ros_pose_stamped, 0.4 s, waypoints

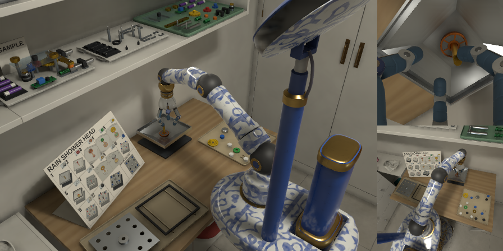R 662 -134 133, 1 0 -100, 96 27 1, 47, tips 0 -32 146, 28 16 147, -27 15 147. Base. Camera -332 851 1118, 53 -61 -59, -76 -65 -2
pose: {position: {x: 0.6620, y: -0.1337, z: 0.1331}, orientation: {x: 0.604, y: 0.797, z: 0.002, w: 0.002}}
gripper: {position: 0.0470}
thumb: {thumb_x: 0.0000, thumb_y: -0.0317, thumb_z: 0.1463}
index: {index_x: 0.0276, index_y: 0.0158, index_z: 0.1465}
middle: {middle_x: -0.0269, middle_y: 0.0153, middle_z: 0.1466}
base: {forward: 0.0000, left: 0.0000, turn_left: 0.000}

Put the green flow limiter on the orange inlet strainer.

pose: {position: {x: 0.5787, y: -0.1755, z: 0.1231}, orientation: {x: 0.691, y: 0.723, z: 0.002, w: 0.000}}
gripper: {position: 0.0350}
thumb: {thumb_x: 0.0000, thumb_y: -0.0277, thumb_z: 0.1453}
index: {index_x: 0.0214, index_y: 0.0128, index_z: 0.1445}
middle: {middle_x: -0.0206, middle_y: 0.0115, middle_z: 0.1443}
base: {forward: -0.0001, left: 0.0001, turn_left: 0.000}
